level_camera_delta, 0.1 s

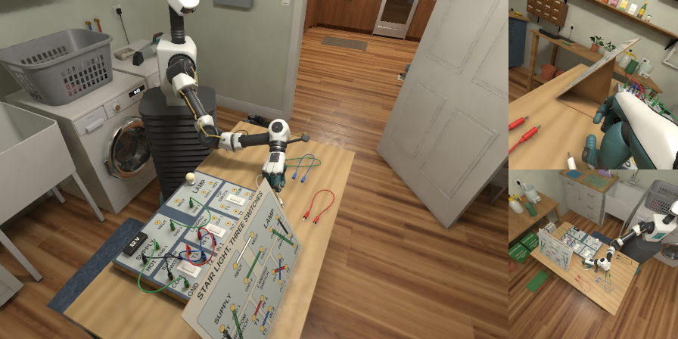R 116 737 699, 16 91 -37, -37 -29 -88, 9, tips 17 30 107, 18 64 108, 6 43 74, -10 40 66, -21 39 59. Base. Camera 830, 2 67 74, 100 -3 0

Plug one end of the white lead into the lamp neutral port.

R506516502503525489500t500500500i500500500m500501500r500500500l500500499 B500500500
